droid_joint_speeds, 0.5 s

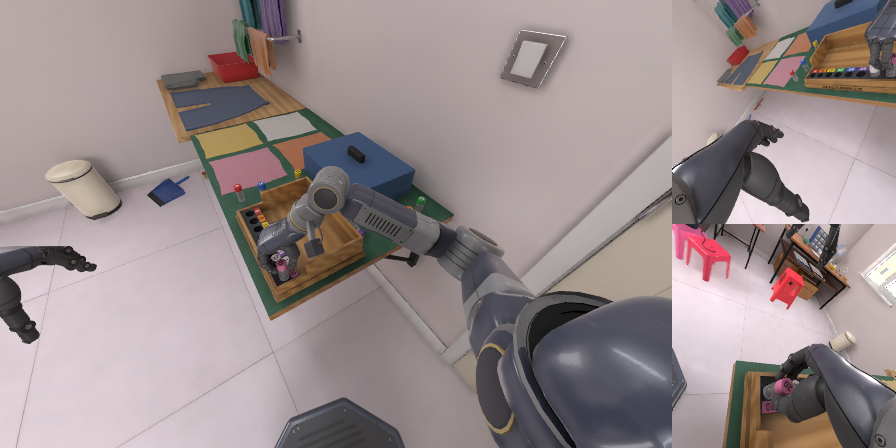R joints 31 63 -70 97 75 -76 -17, 450 -4 81, -1 0 -100, 26 96 0, 18, tips 15 30 124, 24 64 125, 6 63 125, -10 42 60, -22 40 54. L joints 83 74 -57 111 83 -89 4, 420 340 193, 0 -1 -100, -96 29 0, 96, tips 15 12 123, 21 -106 124, 4 -106 125, -13 -107 122, -28 -104 102. Torso joints 453. Base. Camera 109 -24 555, 66 -21 -72, -31 -95 0

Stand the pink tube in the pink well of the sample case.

[0.01, -0.05, -0.03, -0.01, -0.04, 0.03, -0.02, 0.96, 0.000, 0.000, 0.000, 0.000, 0.000, 0.000, 0.000, 0.000, 0.000, 0.000, 0.000, 0.000, 0.000, 0.000, 0.000, 0.00, 0.00, 0.00, 0.00, 0.00, 0.00, 0.00, 0.00, 0.000, 0.000, 0.000, 0.000, 0.000, 0.000, 0.000, 0.000, 0.000, 0.000, 0.000, 0.000, 0.000, 0.000, 0.000, 0.000, 0.000, 0.000, 0.000]
